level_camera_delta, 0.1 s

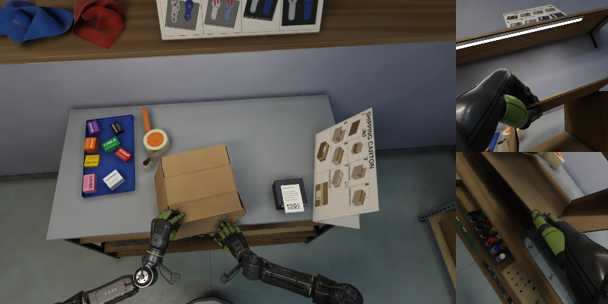R 23 1255 186, -2 100 7, -51 -7 86, 29, tips 55 104 74, 27 142 98, 5 154 101, -18 145 98, -40 123 85. L -157 1030 261, 45 47 76, 4 84 -54, 0, tips 16 -32 124, 23 -45 124, 3 -46 121, -12 -46 121, -27 -49 109. Base. Camera 1237, 1 90 44, 100 -1 0

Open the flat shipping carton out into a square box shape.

R503507496496501498485t500500500i500501499m499487513r501500499l500500500 L500499500500500500500t500501500i500499501m502499501r500499500l500499500
